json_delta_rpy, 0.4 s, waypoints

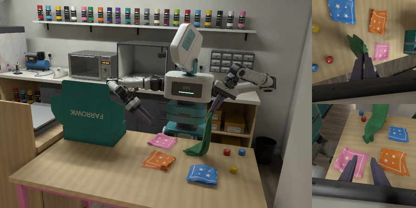R 398 -171 164, -1 76 -65, 100 1 -1, 41. L 438 188 284, 5 -41 -91, 9 -91 41, 4. Base. Camera 1767 224 747, -92 -24 -32, -27 96 4

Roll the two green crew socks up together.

{"right": {"position": {"x": -0.1, "y": -0.1, "z": 0.0}}, "left": {"position": {"x": -0.6, "y": 46.2, "z": -40.6}, "rotation": {"roll": -1.0, "pitch": -0.2, "yaw": 2.7}, "grip": 0.00}, "base": {"forward": 0.1, "left": 0.0, "turn_left": 0.0}}
